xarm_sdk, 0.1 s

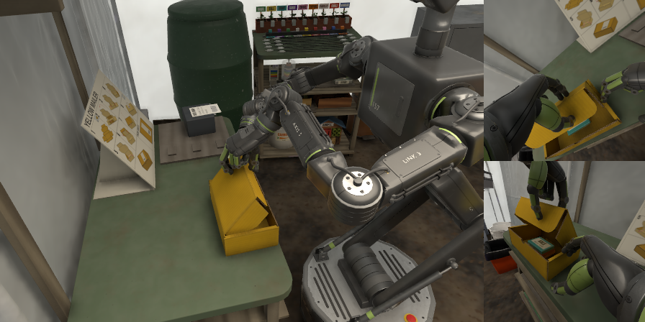R 467 -105 844, -2 62 -78, 83 44 34, 68, tips 15 5 125, 23 88 125, 6 89 125, -10 40 66, -21 39 60. L 501 -7 934, 5 0 -100, -100 3 -5, 41, tips 15 -18 124, 24 -74 125, 7 -74 125, -10 -40 66, -22 -39 59. Base. Camera 639 728 1504, -15 -79 -59, -98 22 -3
right.set_servo_cartesian([466.5, -105.1, 843.9, 156.8, -31.8, 130.6])
right.set_gripper_position(605)
right.move_thumb(15.3, 5.3, 124.5)
right.move_index(23.3, 88.5, 125.2)
right.move_middle(6.2, 88.8, 125.4)
right.move_ring(-9.8, 40.2, 66.2)
right.move_little(-21.1, 39.3, 59.7)
left.set_servo_cartesian([501.1, -6.9, 934.1, -177.2, -0.1, -91.6])
left.set_gripper_position(367)
left.move_thumb(14.9, -18.0, 124.3)
left.move_index(23.7, -74.5, 125.1)
left.move_middle(6.5, -74.4, 125.1)
left.move_ring(-9.7, -39.8, 65.9)
left.move_little(-21.6, -39.5, 59.1)
base.move(0.0, 0.0, 0.0)

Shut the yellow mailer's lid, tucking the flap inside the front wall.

right.set_servo_cartesian([463.7, -106.1, 831.9, 159.8, -31.9, 129.2])
right.set_gripper_position(471)
right.move_thumb(15.0, 4.9, 124.5)
right.move_index(18.9, 73.7, 125.3)
right.move_middle(6.2, 89.2, 125.4)
right.move_ring(-9.9, 40.2, 65.9)
right.move_little(-21.2, 39.3, 59.2)
left.set_servo_cartesian([490.1, -7.8, 909.0, -168.0, -0.1, -91.6])
left.set_gripper_position(245)
left.move_thumb(15.9, -21.0, 124.3)
left.move_index(23.7, -74.4, 125.1)
left.move_middle(7.4, -74.2, 125.1)
left.move_ring(-9.7, -39.9, 65.3)
left.move_little(-21.3, -39.5, 58.6)
base.move(0.0, -0.2, 0.0)
